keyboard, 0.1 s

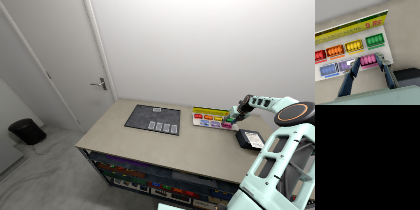R 558 605 586, 6 94 33, 98 1 -19, 56. Base. Camera 665, 0 60 80, 100 0 0

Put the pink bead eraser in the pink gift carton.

> f1 x3
